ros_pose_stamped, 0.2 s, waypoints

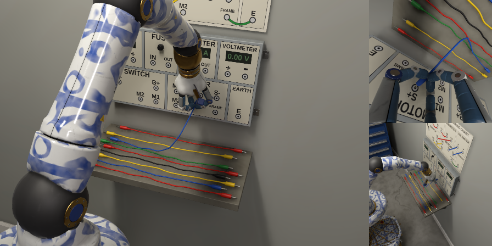R 654 -62 994, 41 0 -91, -7 100 -3, 2, tips 0 -13 134, 1 2 133, -10 6 132. Base. Camera -290 -312 1456, 85 25 -47, 30 -95 5
pose: {position: {x: 0.6541, y: -0.0622, z: 0.9937}, orientation: {x: -0.036, y: 0.977, z: -0.010, w: 0.210}}
gripper: {position: 0.0018}
thumb: {thumb_x: 0.0000, thumb_y: -0.0131, thumb_z: 0.1336}
index: {index_x: 0.0008, index_y: 0.0015, index_z: 0.1334}
middle: {middle_x: -0.0103, middle_y: 0.0058, middle_z: 0.1325}
base: {forward: 0.0000, left: 0.0000, turn_left: 0.000}

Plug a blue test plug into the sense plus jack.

pose: {position: {x: 0.6566, y: -0.0622, z: 0.9942}, orientation: {x: -0.036, y: 0.977, z: -0.010, w: 0.211}}
gripper: {position: 0.0000}
thumb: {thumb_x: 0.0000, thumb_y: -0.0087, thumb_z: 0.1304}
index: {index_x: -0.0042, index_y: -0.0025, index_z: 0.1292}
middle: {middle_x: -0.0067, middle_y: 0.0036, middle_z: 0.1300}
